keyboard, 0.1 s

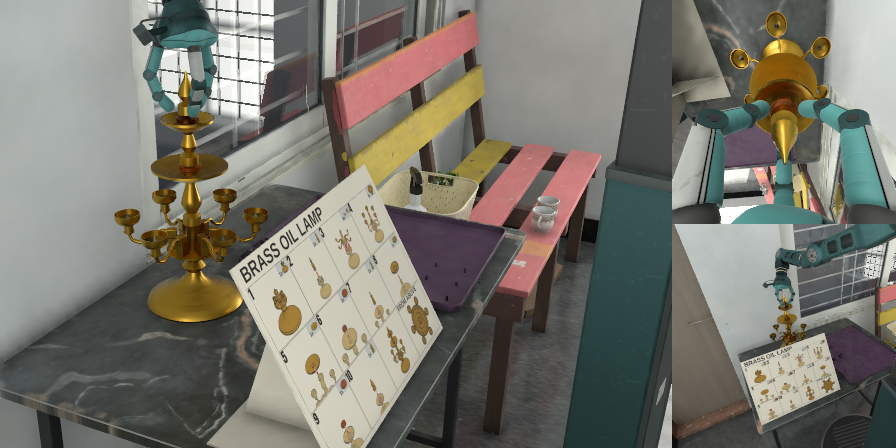R -224 367 1312, -1 100 0, -48 -1 88, 38, tips 0 -27 153, 24 14 153, -23 13 152. Base. Camera 718, 1 40 92, 100 -3 0

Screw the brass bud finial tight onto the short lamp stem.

> x6 thumb 0 6 -1 index -4 -2 1 middle 4 -2 0
